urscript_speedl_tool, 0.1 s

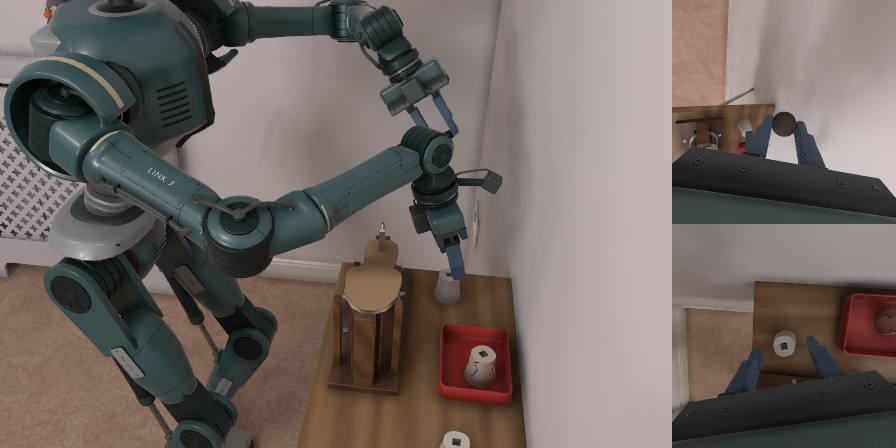R 185 653 857, 27 96 3, 14 -1 -99, 62. L 185 528 1051, 53 80 -28, 83 -56 -3, 31. Base. Camera 1594, 0 56 83, 100 0 0

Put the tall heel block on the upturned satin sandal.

speedl(in_tool([0.000, 0.000, 0.000, 0.00, 0.00, 0.00]), a=5) # right
rq_move(112) # right
speedl(in_tool([0.000, 0.000, 0.000, 0.00, 0.00, 0.00]), a=5) # left
rq_move(220) # left
set_base([0.000, 0.000, 0.00])
